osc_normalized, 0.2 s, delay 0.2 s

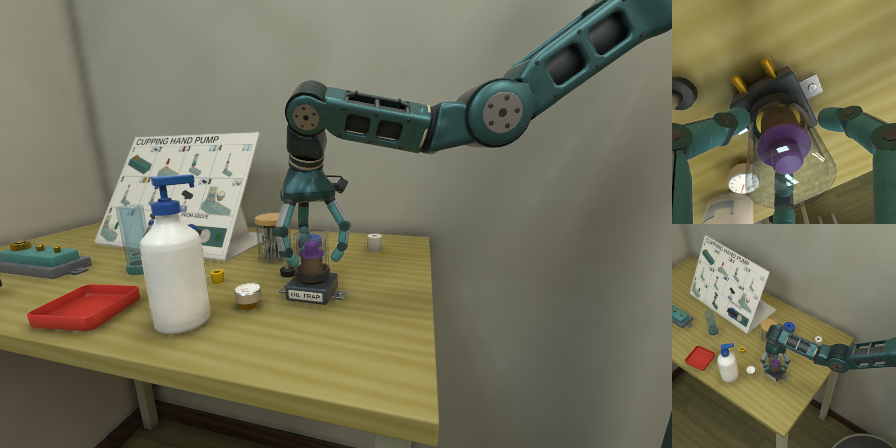R 595 168 76, -12 14 -98, -64 75 18, 67, tips 0 -42 152, 36 21 153, -36 21 152. Base. Camera 348 629 261, 38 -89 -24, -92 -39 -2

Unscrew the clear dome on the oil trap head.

[-0.005, 0.003, -0.007, 0.002, 0.001, -0.571, 0.10, 0.000, 0.000, 0.000, 0.000, 0.000, 0.000, 0.000, 0.000, 0.000, 0.000, 0.000, 0.000]
